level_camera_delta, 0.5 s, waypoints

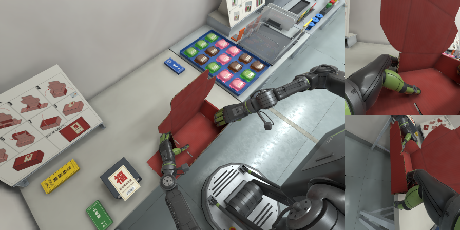R 264 778 391, -7 98 18, -97 -2 -25, 63, tips 15 8 125, 21 86 126, 4 86 125, -12 88 121, -28 90 109. L 25 801 310, 48 54 69, 63 34 -70, 90, tips 37 6 123, 20 -107 124, 4 -91 126, -12 -107 122, -28 -105 102. Base. Camera 1597, 0 87 48, 100 0 0

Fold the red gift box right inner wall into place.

R499498516490478494501t500500500i500500500m500500500r499497500l500499500 L502512501501501507497t463498499i502501500m500500500r500501500l500501500 B500500500
